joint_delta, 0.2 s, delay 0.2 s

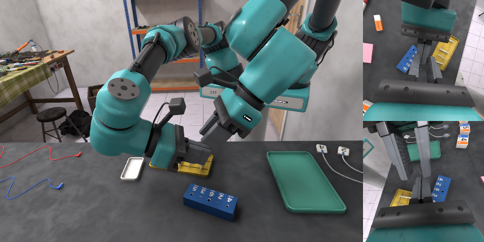R joints -10 78 27 42 99 73, 752 37 112, -46 78 -42, 86 51 0, 1. L joints -13 47 83 21 30 -67, 740 52 155, 31 -55 -77, -87 -50 1, 20. Camera 1089 188 412, -75 -43 -50, -47 88 -7

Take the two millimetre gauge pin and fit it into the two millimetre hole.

R500500500500500500499 L505506496504499492493
